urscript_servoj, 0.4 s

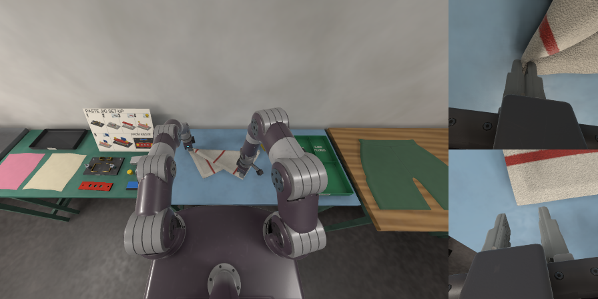R joints -13 38 39 93 -4 9 -40, 396 -113 75, 1 -1 -100, 85 -53 1, 38. L joints 5 78 12 48 0 38 -81, 596 233 31, 7 0 -100, -97 -25 -7, 5. Torso joints 792. Base. Head 0 56. Camera 15 0 876, 56 0 -83, 0 -100 0
servoj([-0.2316, 0.6701, 0.6810, 1.6218, -0.0765, 0.1614, -0.7031]) # right
rq_move(153) # right
servoj([0.0844, 1.3555, 0.2139, 0.8435, 0.0065, 0.6545, -1.4081]) # left
rq_move(242) # left
set_torso([0.792])
set_base([0.000, 0.000, 0.0000])
set_head([0.0007, 0.9709])

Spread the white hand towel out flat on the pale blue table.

servoj([-0.2705, 0.7567, 0.8605, 1.3635, -0.4640, 0.1294, -0.3103]) # right
servoj([0.0844, 1.3535, 0.2152, 0.8456, 0.0063, 0.6527, -1.4083]) # left
rq_move(237) # left
set_base([0.000, 0.000, 0.0001])
set_head([0.0017, 0.9723])
